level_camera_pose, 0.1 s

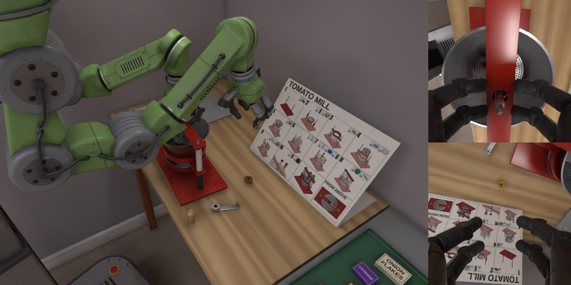R 98 491 685, 21 95 23, -73 0 69, 44, tips 19 -30 146, 18 30 146, -18 30 146, -18 -30 146. L -101 589 778, 2 100 1, 89 -2 46, 28, tips 18 23 130, 18 -21 130, -18 -21 130, -18 22 130. Base. Camera 794, 0 65 76, 100 0 0
R525623421521595523427500569044t500500500i500500500m500500500r500500500 L475647445502600501589498546028t500500500i500500500m500500500r500500500 B500500500

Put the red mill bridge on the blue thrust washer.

R525623422t500499500r500499500 L474648445502600501589498546013t500492497i500514492m500515492r500482489
